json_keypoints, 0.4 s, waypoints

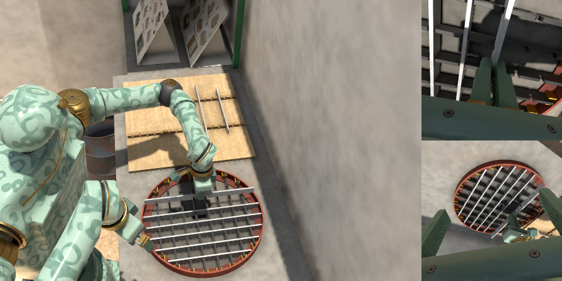R 370 -129 311, 10 26 -96, -89 45 3, 110. L 478 182 62, 0 0 -100, -33 94 0, 5. Base. Camera 612 -595 1176, -9 67 -74, 98 17 3
{"right": {"points": [358.6, -160.1, 426.5, 428.0, -158.1, 309.0, 311.9, -99.7, 313.3]}, "left": {"points": [478.7, 182.4, 181.8, 474.1, 194.0, 61.8, 482.4, 170.5, 61.8]}, "base": [0.0, 0.0, 0.000]}

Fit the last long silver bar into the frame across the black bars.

{"right": {"points": [357.5, -161.2, 425.9, 427.0, -159.1, 308.5, 310.9, -100.7, 312.8]}, "left": {"points": [478.4, 184.5, 175.8, 474.5, 193.6, 55.8, 481.2, 174.8, 55.8]}, "base": [-0.1, 0.0, 0.000]}
